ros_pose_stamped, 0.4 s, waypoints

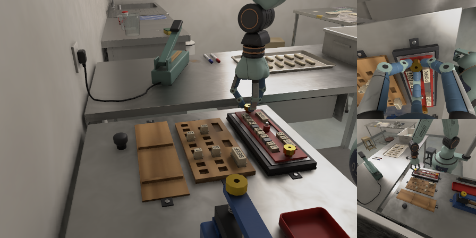R 297 -244 49, 0 1 -100, -85 53 1, 20, tips 0 -18 146, 16 9 146, -15 10 145. Base. Camera 560 527 420, -6 -89 -46, -100 8 -3
pose: {position: {x: 0.2967, y: -0.2442, z: 0.0494}, orientation: {x: -0.482, y: 0.876, z: 0.005, w: 0.000}}
gripper: {position: 0.0202}
thumb: {thumb_x: 0.0000, thumb_y: -0.0184, thumb_z: 0.1458}
index: {index_x: 0.0159, index_y: 0.0088, index_z: 0.1455}
middle: {middle_x: -0.0149, middle_y: 0.0095, middle_z: 0.1453}
base: {forward: 0.0000, left: 0.0000, turn_left: 0.000}

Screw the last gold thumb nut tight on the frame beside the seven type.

pose: {position: {x: 0.2972, y: -0.2431, z: 0.0495}, orientation: {x: -0.484, y: 0.875, z: 0.005, w: 0.000}}
gripper: {position: 0.0064}
thumb: {thumb_x: 0.0000, thumb_y: -0.0165, thumb_z: 0.1448}
index: {index_x: 0.0128, index_y: 0.0081, index_z: 0.1446}
middle: {middle_x: -0.0130, middle_y: 0.0075, middle_z: 0.1443}
base: {forward: 0.0000, left: -0.0001, turn_left: 0.000}
